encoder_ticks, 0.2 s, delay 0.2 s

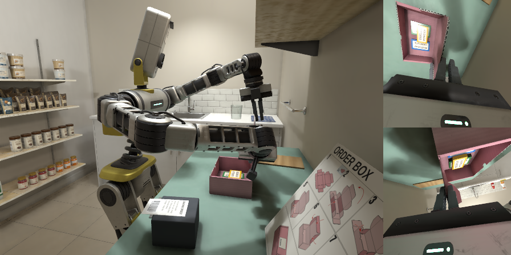R joints 83 38 -91 70 -39 67 -79, 520 -83 135, -13 81 -57, -99 -13 3, 7. L joints 115 7 -98 65 -76 91 -31, 532 14 274, 19 2 -98, 98 5 19, 8. Torso joints 443. Base. Camera 539 -848 405, -30 93 -20, 95 31 0
2995,2479,1017,2850,1609,2809,1148,7,3352,2132,937,2784,1185,3088,1699,8,443,0,0,2048

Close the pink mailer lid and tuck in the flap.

2995,2478,1017,2848,1610,2810,1147,0,3338,2152,953,2832,1233,3116,1730,31,443,0,0,2048
